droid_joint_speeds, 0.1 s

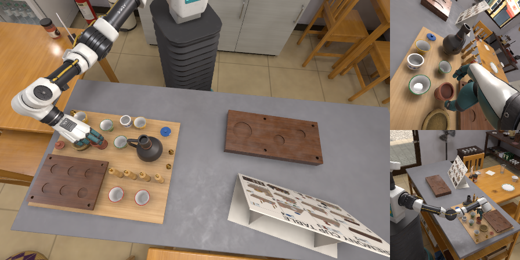R joints 47 59 49 75 -94 -68, 443 -630 108, 0 0 -100, 78 62 0, 65, tips 15 7 125, 23 87 125, 6 87 125, -10 40 66, -21 39 59. Torso joints 348. Base. Camera 857 -386 791, -35 20 -91, 43 90 3

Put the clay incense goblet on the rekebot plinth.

[-0.01, 0.00, 0.01, 0.01, 0.01, 0.01, 0.31, 0.000, 0.000, 0.000, 0.000, 0.000, 0.000, 0.000, 0.000, 0.000, 0.000, 0.000, 0.000, 0.000, 0.000, 0.000, 0.000, 0.000, 0.000, 0.00]
